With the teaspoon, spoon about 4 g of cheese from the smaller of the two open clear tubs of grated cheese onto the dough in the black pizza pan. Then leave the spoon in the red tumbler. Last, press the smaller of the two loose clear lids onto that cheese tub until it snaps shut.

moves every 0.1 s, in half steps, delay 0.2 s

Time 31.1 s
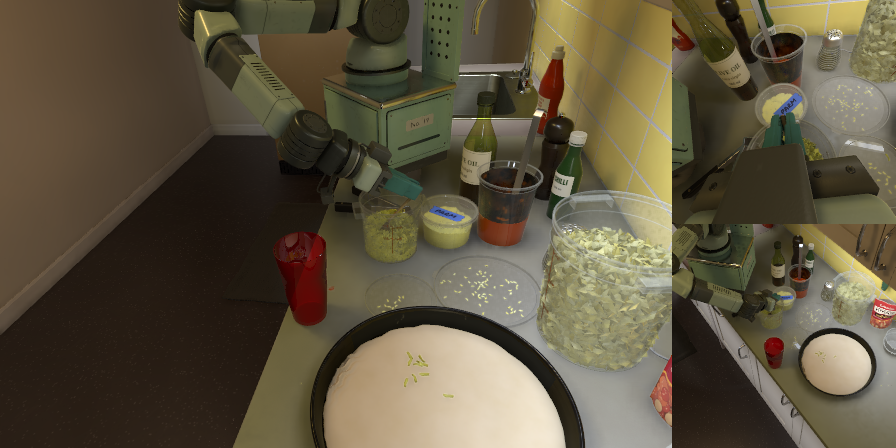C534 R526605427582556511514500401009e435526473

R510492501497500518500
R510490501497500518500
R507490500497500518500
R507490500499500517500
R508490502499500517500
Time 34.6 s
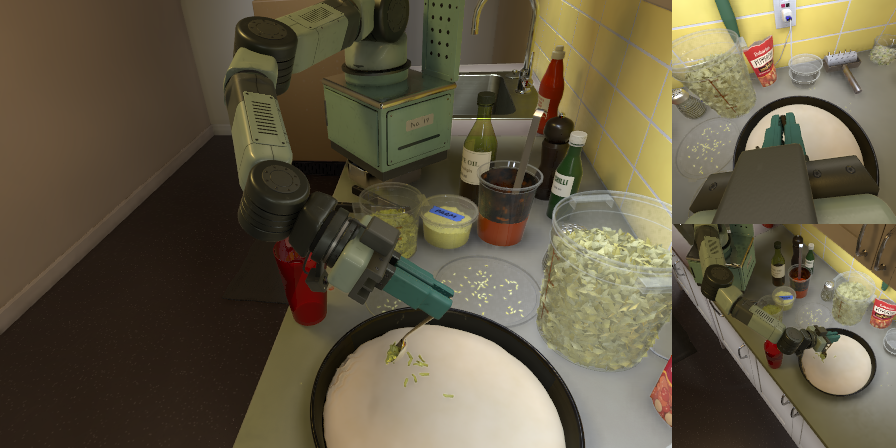C534 R519592342584542466466491406008e463542440

R440474506477500446500
R454484505481500458500
R472492503488500472500
R489496502494500487500
R498498501
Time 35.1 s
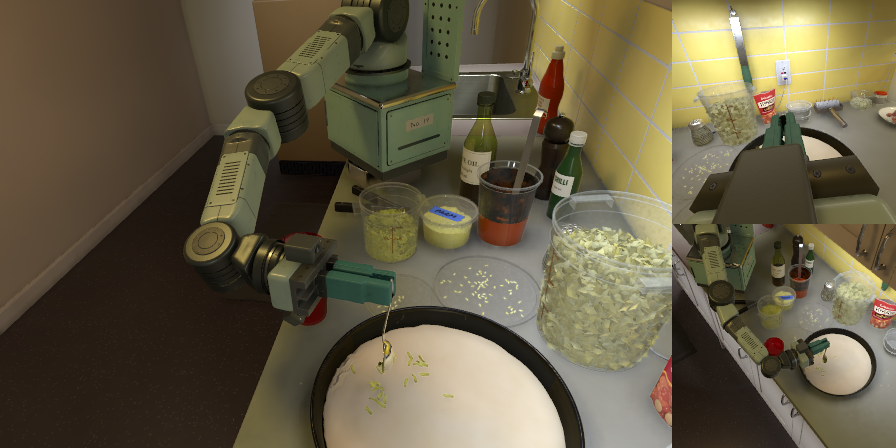C534 R504585343592494462461490408008e466564442

hold
hold
hold
R511492510500494504500
R524482525502490511500
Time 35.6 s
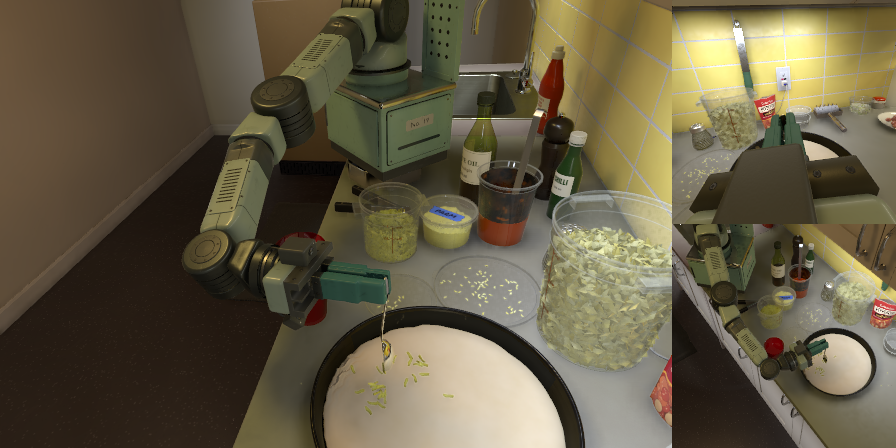C534 R503585343592491462461490408008e468567441

R545466547505480520500
R563456569506472529500
R574452584507468535500
R576452594507466538500
R570460603508466537500
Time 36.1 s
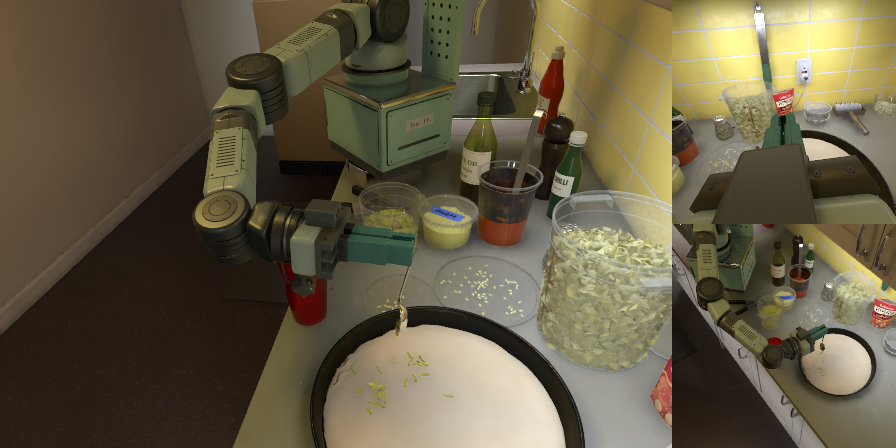C534 R514578354597507477478488403008e457557446

R560470611506468534500
R544484618506472529500
R531494628506476525500
R519504636506478522500
R515510641505480520500
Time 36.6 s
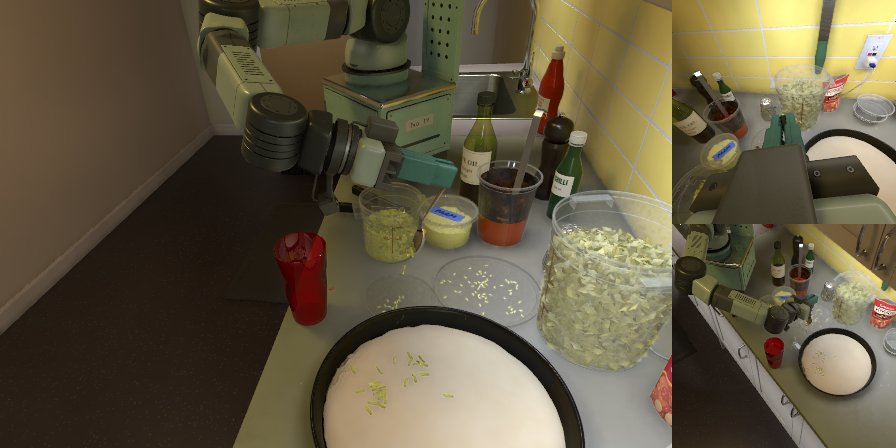C534 R529570382593536503507491401008e448531453

R512512643504480518500
R511512638504482518500
R510512628503482517500
R508510610502486515500
R506506576502490511500
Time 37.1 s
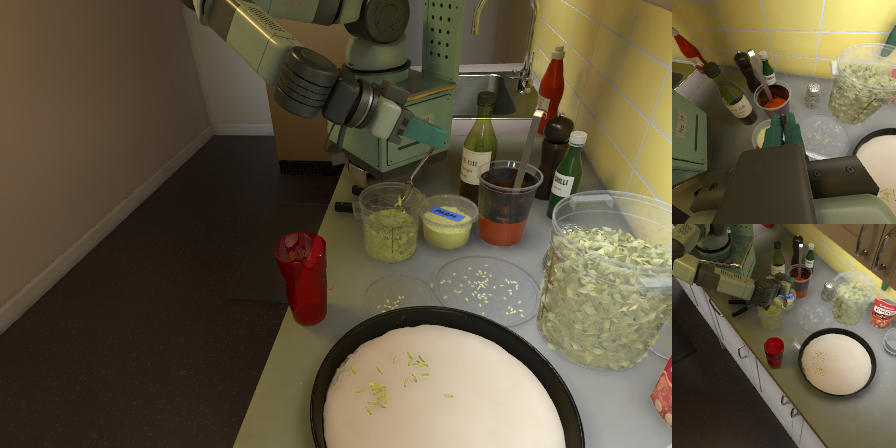C534 R533573417584551519524497403008e441515468

R504504549501492506500
R502502522
hold
hold
hold
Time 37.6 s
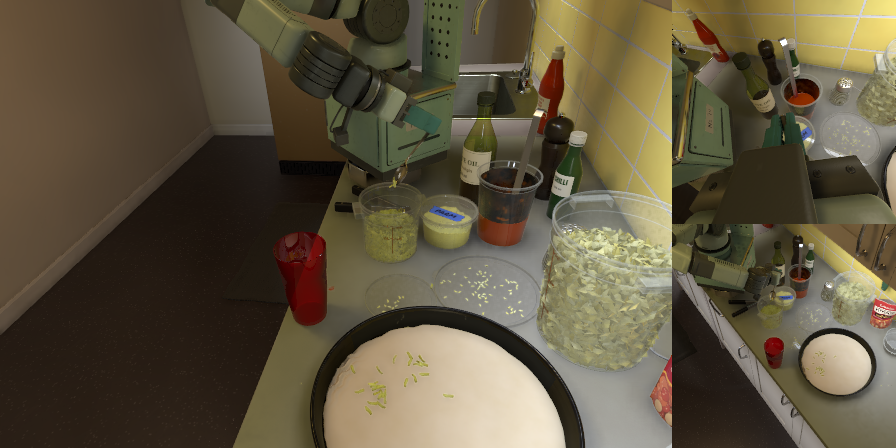C534 R534574432579555525530500405008e441507474

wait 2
R499510498
R497522499500502500500
R496542500499504498500
R495558499498506497500
R492568498497506495500
R492570498498506497500
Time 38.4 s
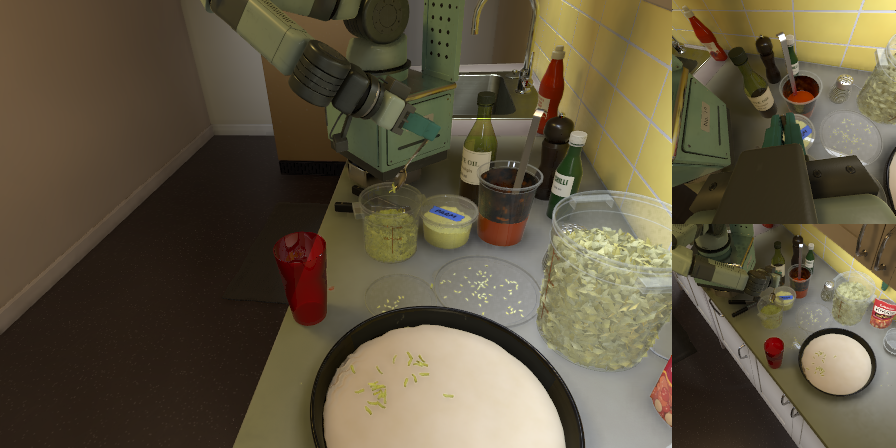C534 R533577432580555525530500405008e440510474

R489562497496506498500
R486554497
R482542494
R482538494
R482532494
